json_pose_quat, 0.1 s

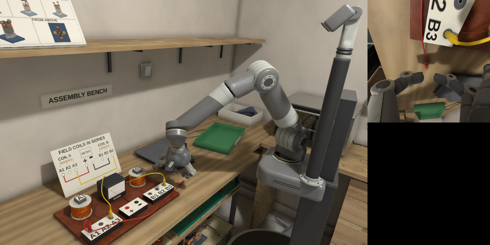R 480 298 67, 9 -34 -94, 100 0 10, 20, tips 0 -23 158, 30 125 157, 0 21 160, -30 124 157. Base. Camera -45 1245 743, 45 -82 -36, -87 -50 5
{"arm": {"position": [0.480, 0.298, 0.067], "rotation": [0.156, 0.702, 0.689, -0.089], "gripper": 0.020, "thumb": [0.000, -0.023, 0.158], "index": [0.030, 0.125, 0.157], "middle": [0.000, 0.021, 0.160], "ring": [-0.030, 0.124, 0.157]}, "base": [0.000, 0.000, 0.000]}

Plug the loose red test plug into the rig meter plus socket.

{"arm": {"position": [0.480, 0.298, 0.064], "index": [0.030, 0.124, 0.157], "middle": [0.000, 0.021, 0.161], "ring": [-0.030, 0.125, 0.157]}}
